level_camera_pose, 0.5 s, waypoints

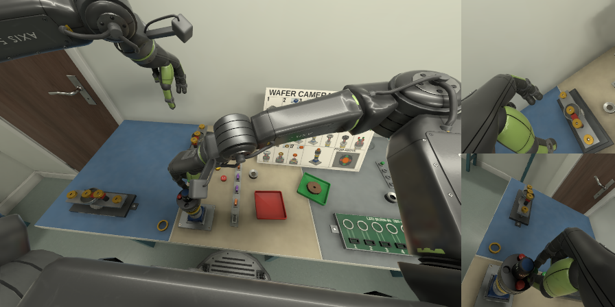R -111 374 191, -8 99 -10, -94 -4 34, 0, tips 15 37 124, 16 58 125, 7 45 63, -10 43 56, -22 41 51. L -151 231 400, 0 100 0, -11 0 -99, 63, tips 15 -7 125, 24 -85 126, 6 -86 126, -10 -41 66, -22 -39 60. Base. Head 6 50. Camera 544, 0 77 64, 100 0 0
R472593298492599490406496534000t500500500i500500500m500500500r500500500l500500500 L462558350500600500489500401063t500500500i500500500m500500500r500500500l500500500 B500500500 E500500

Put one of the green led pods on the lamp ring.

R472594298492599490406496534010t500492500i499508500m500500502r500498502l500499501 L462558350500600500489500401064 B499500500
